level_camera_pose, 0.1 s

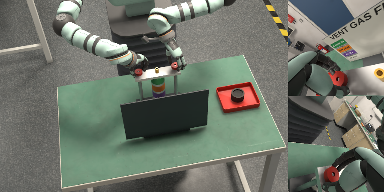R -119 1254 1245, 0 100 0, 67 -1 74, 35, tips 13 15 104, 17 63 105, 3 63 105. L 27 1254 1268, -1 100 -1, -68 0 73, 35, tips 13 -16 104, 18 -63 106, 4 -63 105. Base. Camera 1479, -6 75 66, 100 8 0
R470813561500600500567499574035t500500500i500500500m500500500 L507814567499600499432500573035t500500500i500500500m500500500 B500500500

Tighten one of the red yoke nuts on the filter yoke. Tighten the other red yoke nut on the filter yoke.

R470813562500600500567500574026t500504500i500495500m500495500 L507813567500600500430500572025t500495500i500506500m500505500
